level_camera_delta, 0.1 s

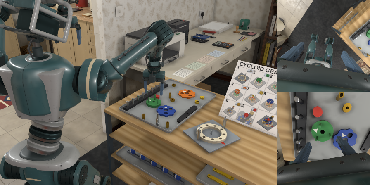R 72 691 1294, 0 100 -1, 95 0 -30, 76. L -358 409 1310, 0 100 0, 98 0 -19, 110. Base. Camera 780, -1 47 88, 100 1 0

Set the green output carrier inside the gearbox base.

R500504499500499500500 L500500500 B500500500
